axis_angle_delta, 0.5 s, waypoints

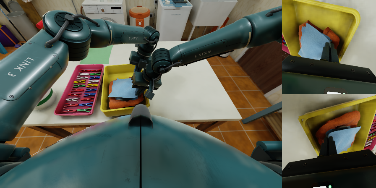R 392 14 951, 8 38 -92, -16 92 36, 3. L 517 28 941, -16 33 -93, 7 -94 -34, 3. Base. Head 0 55. Camera 101 0 1356, 57 0 -82, 0 -100 0

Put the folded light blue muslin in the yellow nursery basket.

right position: 0.0 -0.2 -0.3; rotation: 1.00 0.00 0.00 0.5; gripper: 0.0
left position: 0.0 -0.2 -0.3; rotation: 0.91 0.41 -0.08 0.6; gripper: 0.1
base: 0.0 0.0 0.0
head: -0.1 0.0
